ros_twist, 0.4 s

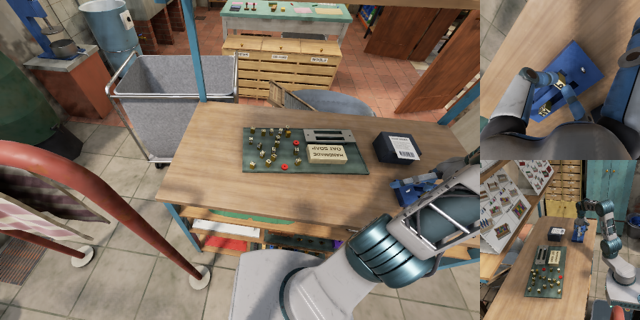R 417 -406 69, 0 0 -100, 100 -1 0, 13, tips 0 -17 157, 126 0 136, 0 16 158, -126 0 136. Base. Camera 14 174 651, 60 9 -79, 15 -99 0

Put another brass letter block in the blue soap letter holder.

twist: {linear: {x: 0.002, y: 0.006, z: -0.006}, angular: {x: 0.01, y: 0.00, z: 0.00}}
gripper: {position: 0.000}
thumb: {thumb_x: 0.000, thumb_y: 0.000, thumb_z: 0.000}
index: {index_x: 0.000, index_y: 0.000, index_z: 0.000}
middle: {middle_x: 0.000, middle_y: 0.000, middle_z: 0.000}
ring: {ring_x: 0.000, ring_y: 0.000, ring_z: 0.000}
cmd_vel: {linear: {x: 0.000, y: 0.000}, angular: {z: 0.000}}
